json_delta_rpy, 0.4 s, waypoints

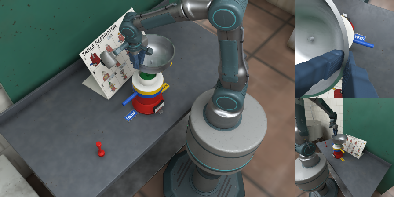R 444 47 342, -2 -8 -100, 25 97 -9, 4. Base. Camera -68 836 1442, 29 -49 -82, -87 -50 0

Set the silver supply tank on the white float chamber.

{"arm": {"position": {"x": 2.9, "y": 42.4, "z": -20.9}, "rotation": {"roll": 0.1, "pitch": 0.1, "yaw": 0.1}, "grip": 0.00}, "base": {"forward": 0.0, "left": 0.1, "turn_left": 0.0}}
